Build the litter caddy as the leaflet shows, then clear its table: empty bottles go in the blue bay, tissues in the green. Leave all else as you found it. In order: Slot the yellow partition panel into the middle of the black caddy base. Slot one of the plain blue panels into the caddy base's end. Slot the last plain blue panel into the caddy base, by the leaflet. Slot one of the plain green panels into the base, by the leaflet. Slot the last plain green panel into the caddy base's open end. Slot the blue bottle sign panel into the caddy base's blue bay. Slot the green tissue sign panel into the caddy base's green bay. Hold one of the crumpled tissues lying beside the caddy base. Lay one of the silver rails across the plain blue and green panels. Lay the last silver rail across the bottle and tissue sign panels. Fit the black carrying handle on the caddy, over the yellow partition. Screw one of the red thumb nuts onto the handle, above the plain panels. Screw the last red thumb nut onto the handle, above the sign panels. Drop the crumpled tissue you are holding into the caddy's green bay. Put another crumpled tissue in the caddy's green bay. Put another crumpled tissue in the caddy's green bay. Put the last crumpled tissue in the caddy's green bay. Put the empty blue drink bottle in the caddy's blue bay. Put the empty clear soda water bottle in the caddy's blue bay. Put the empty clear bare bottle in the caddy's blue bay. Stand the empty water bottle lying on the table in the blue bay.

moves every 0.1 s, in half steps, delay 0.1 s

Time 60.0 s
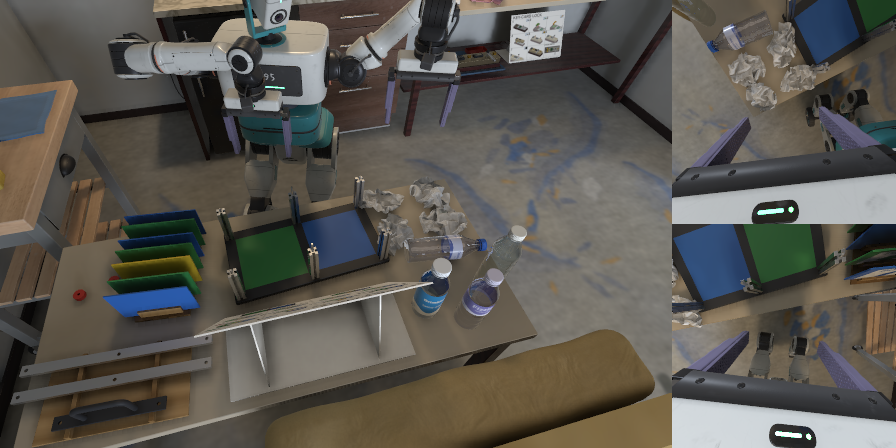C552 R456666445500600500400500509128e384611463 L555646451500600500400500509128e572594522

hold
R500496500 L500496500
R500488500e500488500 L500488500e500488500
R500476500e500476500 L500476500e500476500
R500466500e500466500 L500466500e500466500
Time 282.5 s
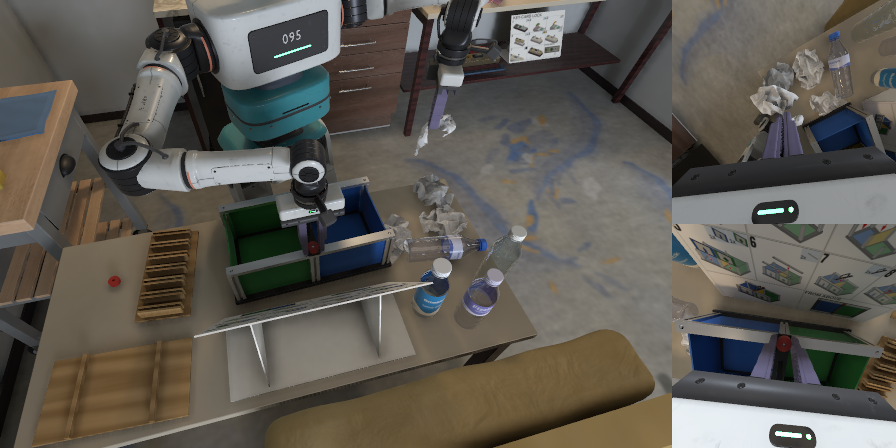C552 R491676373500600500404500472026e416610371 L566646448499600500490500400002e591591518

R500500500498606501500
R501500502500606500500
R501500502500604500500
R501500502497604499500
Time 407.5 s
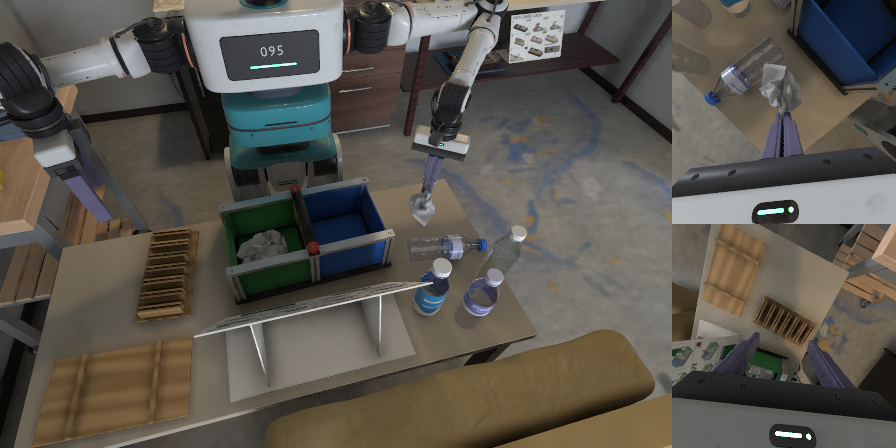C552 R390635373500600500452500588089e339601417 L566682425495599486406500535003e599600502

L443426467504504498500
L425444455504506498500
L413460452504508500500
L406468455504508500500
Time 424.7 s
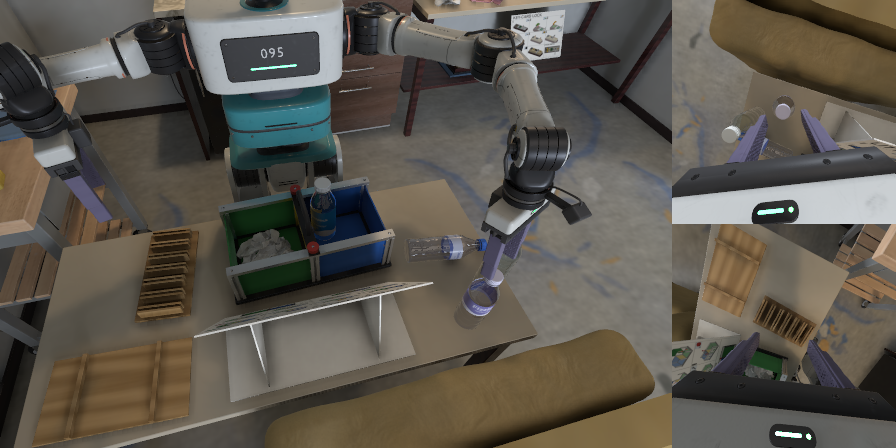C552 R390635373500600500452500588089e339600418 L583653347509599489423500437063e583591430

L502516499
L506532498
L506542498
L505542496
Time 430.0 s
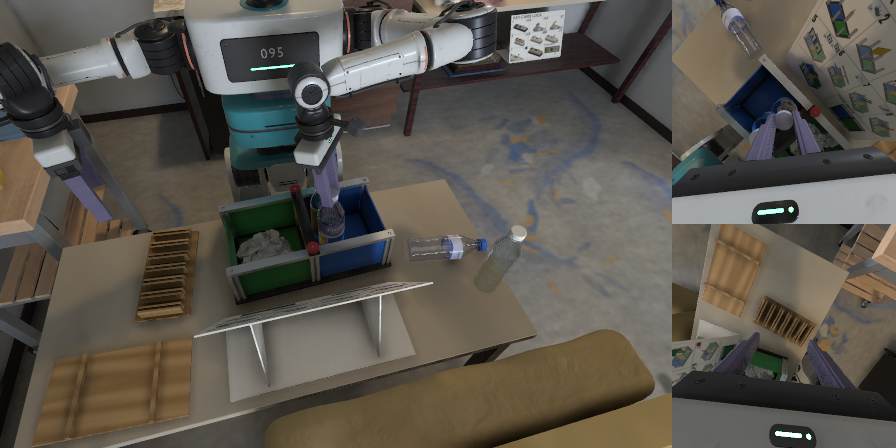C552 R390635373500600500452500588089e339600418 L501653390514599495465500406031e562575417

L501526502
L500518500
L500516500
L500510500
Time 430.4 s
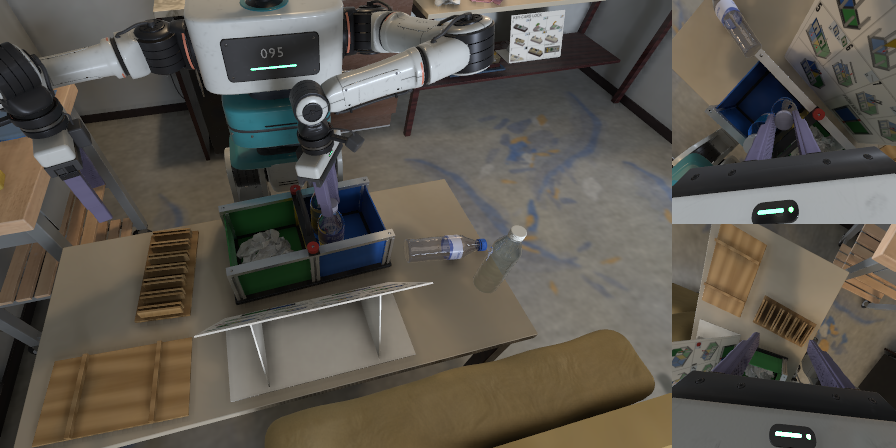C552 R390635373500600500452500588089e339600418 L501661390514599495465500406031e562579415

hold
hold
L500500500500500500524
hold
hold
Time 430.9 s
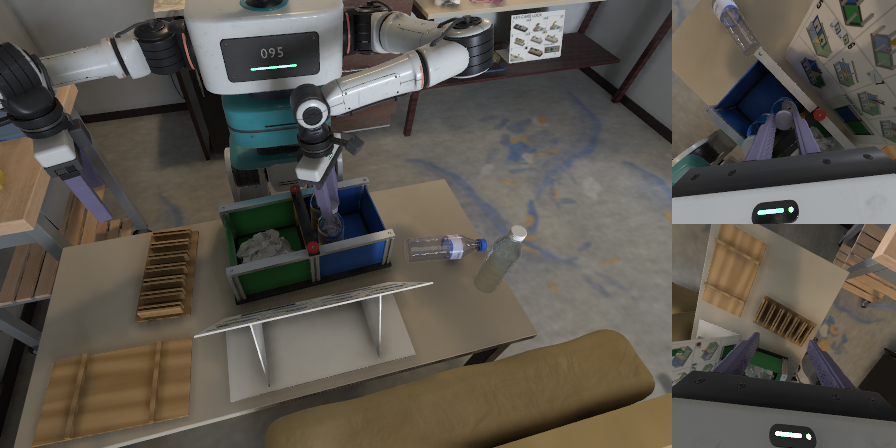C552 R390635373500600500452500588089e339600418 L501662390514599495465500406031e562580415

hold
hold
hold
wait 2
L498480501
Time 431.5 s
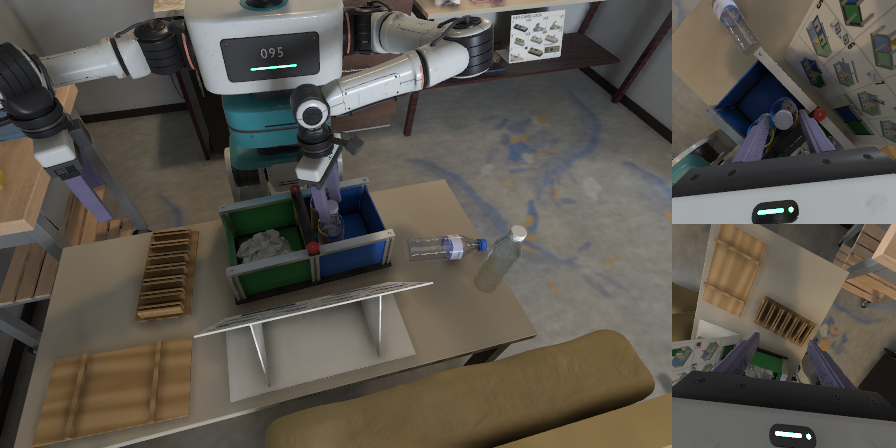C552 R390635373500600500452500588089e339600418 L501662390514599495465500406055e562580415

L496460502
L496440502
L503434501500500500508e502464516
L524450495
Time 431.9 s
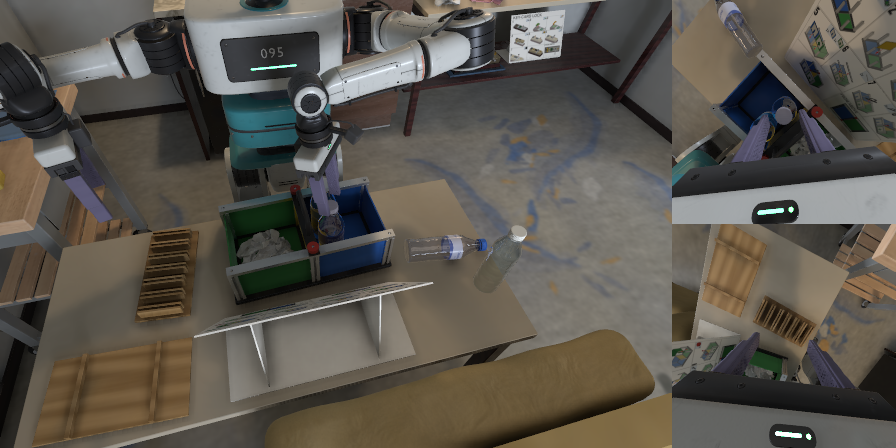C552 R390635373500600500452500588089e339600418 L501656390514599495465500406055e562576416

L552472489501500502500
L578490485502500504500
L596500480502500504500
L604504479502500504500
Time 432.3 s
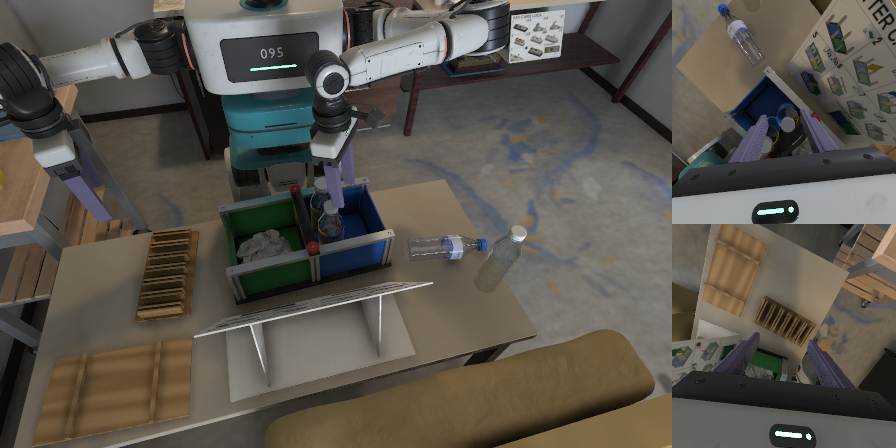C552 R390635373500600500452500588089e339600418 L511646388512599495465499406063e571574423

L606502478502500504500e560516555
L606502478503500503500
L606502478502500504500
L606502478501500502500
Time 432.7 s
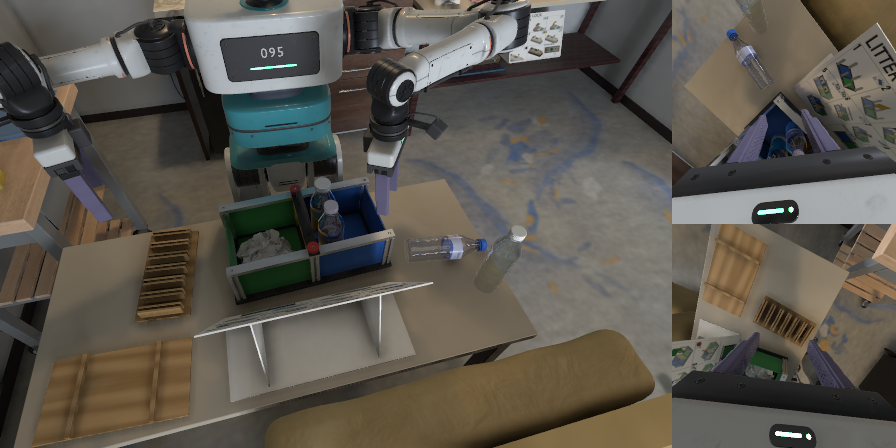C552 R390635373500600500452500588089e339600418 L534647383509600497465500406063e584579436

L606502480501500502500
L606502480502500504500
L606502478
L605502476501500502500
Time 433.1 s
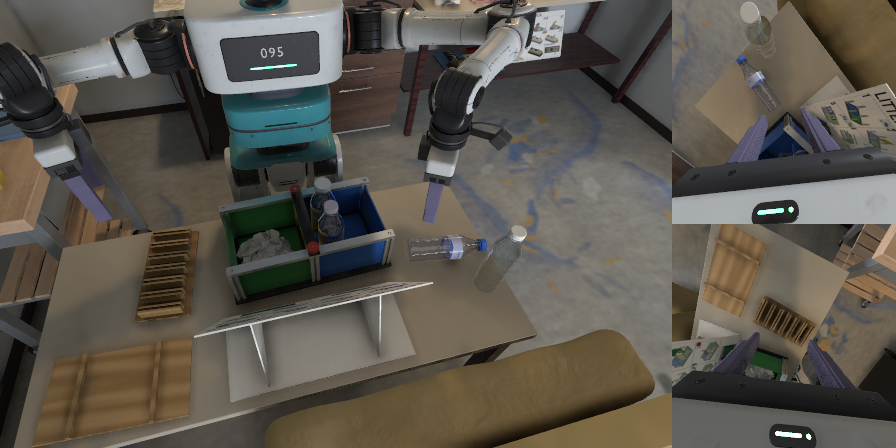C552 R390635373500600500452500588089e339600418 L558647379505600498465500406063e592584445

L606502478502500504500e507504512
L606500478
L604500479501500502500
L596502480
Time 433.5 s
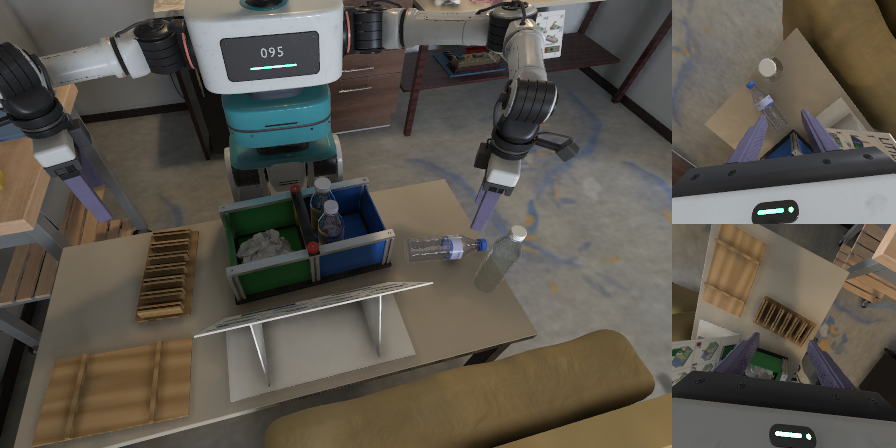C552 R390635373500600500452500588089e339600418 L578648375502600499465500406063e594586448

L585500480501500502500
L563500485
L539500490500500500500
L517500495
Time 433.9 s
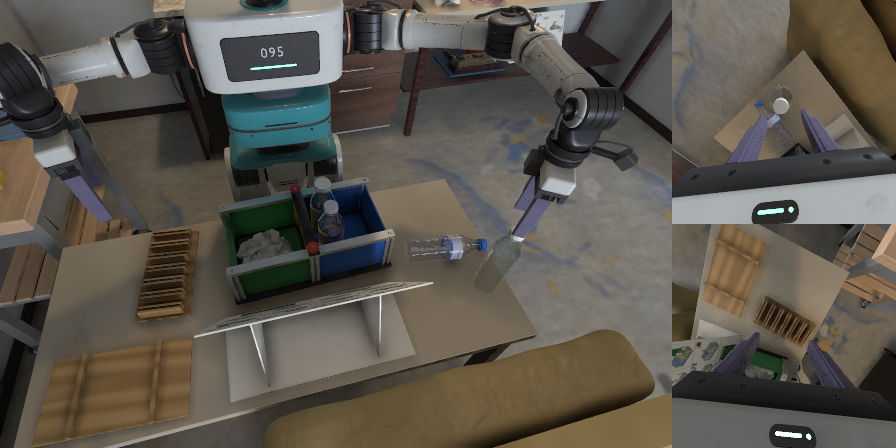C552 R390635373500600500452500588089e339600418 L600648371499600500465500406063e593587445

hold
L499500498
hold
L500502500
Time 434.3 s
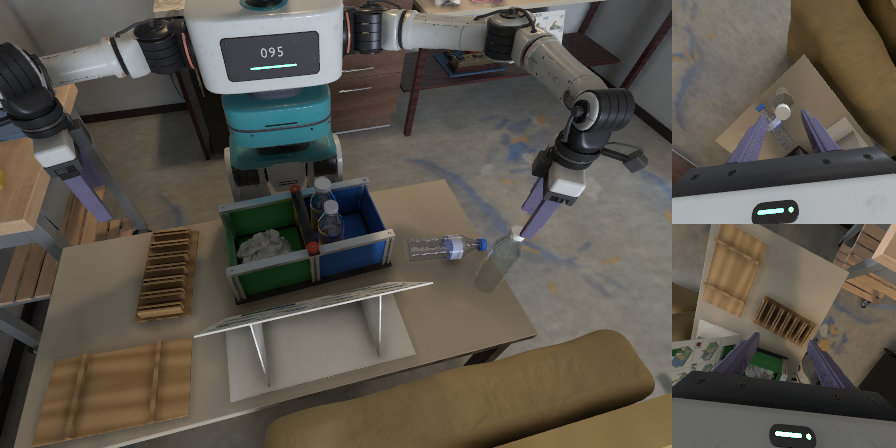C552 R390635373500600500452500588089e339600418 L602648370500600500465500406063e592588444

L497514503
L496530506
L497540503
L499540503
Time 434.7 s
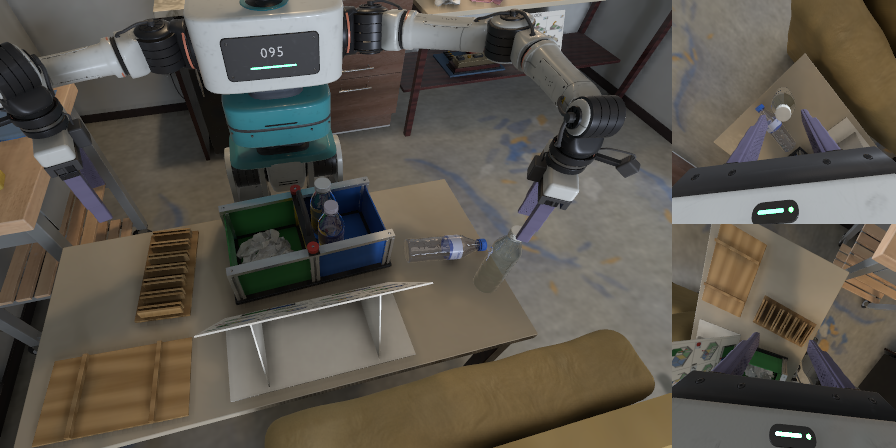C552 R390635373500600500452500588089e339600418 L602652371500600500465500406063e593589445

L500536500
L500528500499500498464
L500518500
L500508500
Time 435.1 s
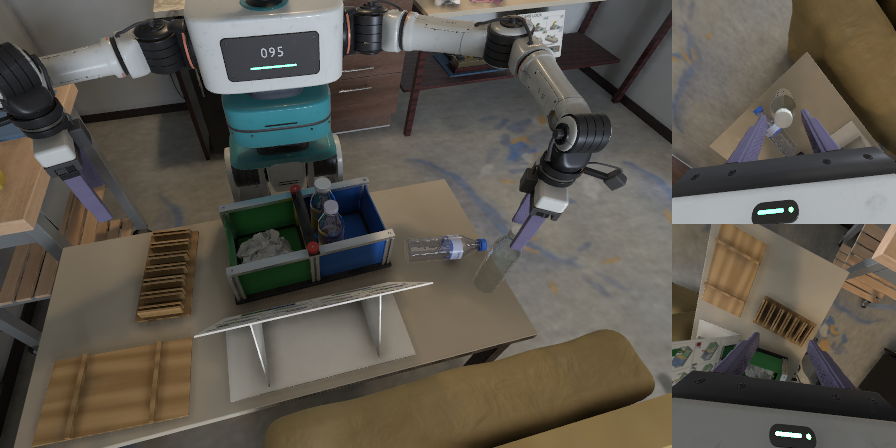C552 R390635373500600500452500588089e339600418 L602660371501600500465500406063e594592446

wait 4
L500500500500500500494
hold
hold
L500482500
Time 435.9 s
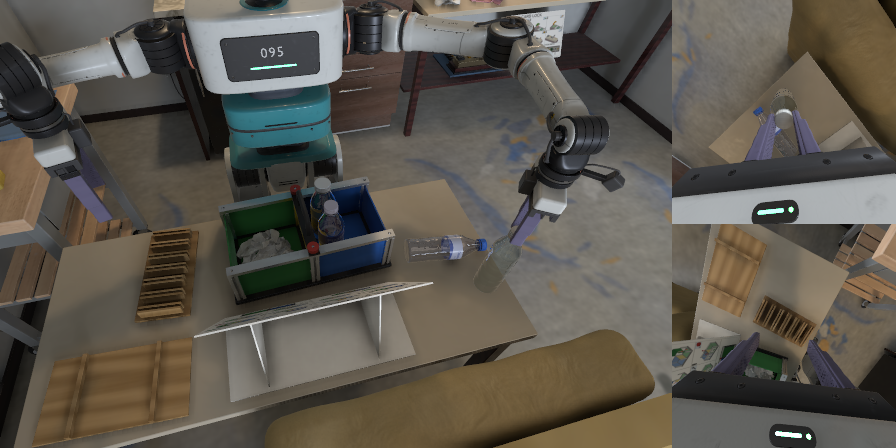C552 R390635373500600500452500588089e339600418 L602660371501600500465500406032e594592446

L498460501
L493432503
L486416508e495464504
L469410515e496460512
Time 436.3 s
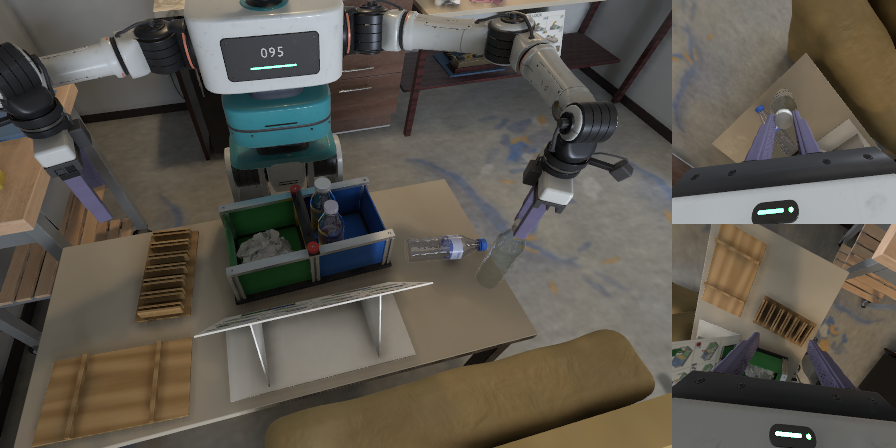C552 R390635373500600500452500588089e339600418 L601652371501600500465500406032e594589446

L453414524
L435430536501500502500
L421450544
L413468547
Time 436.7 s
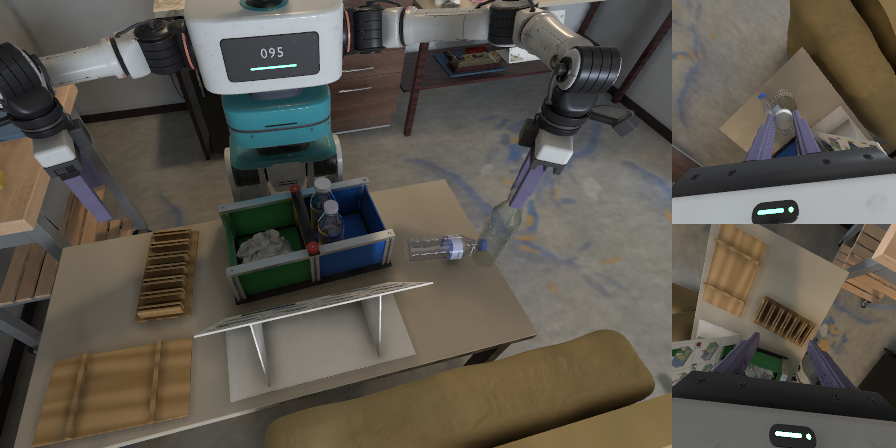C552 R390635373500600500452500588089e339600418 L591634376501600499465499406032e594582450

L408480549
L406484550
L405486548
L405488548e498484505
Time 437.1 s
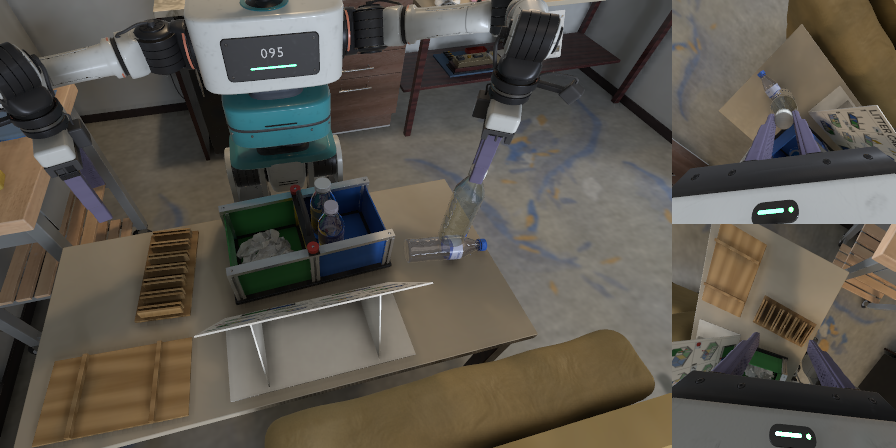C552 R390635373500600500452500588089e339600418 L571628387501600499465499406032e595581455

L404488550e494480500
L404486550e491480493
L403486549e488478486
L403486549e483474481
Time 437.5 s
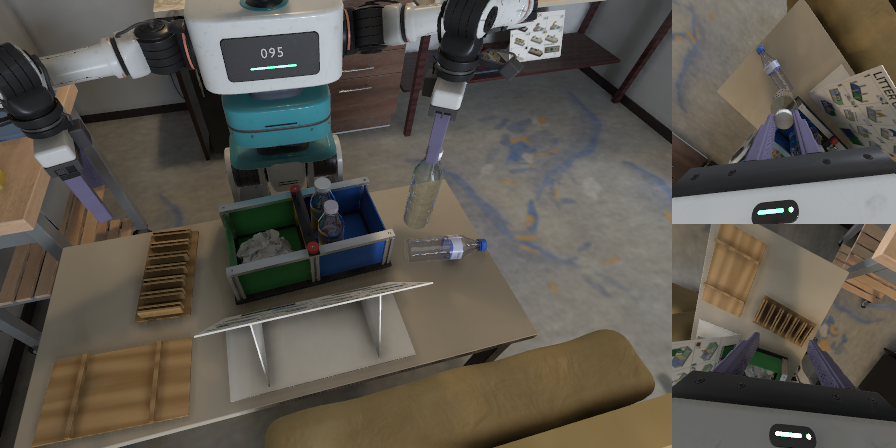C552 R390635373500600500452500588089e339600418 L553625396501600499465500406032e594577455

L403486549e477468477
L403486549e471464473
L407488547e469462472
L419492540
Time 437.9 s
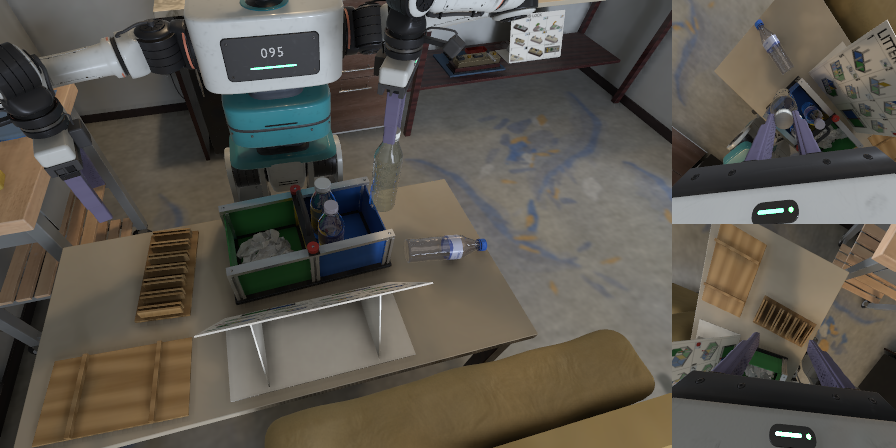C552 R390635373500600500452500588089e339600418 L530622408501600499465500406032e589570451

L437498530
L460510519
L482520508
L494516502
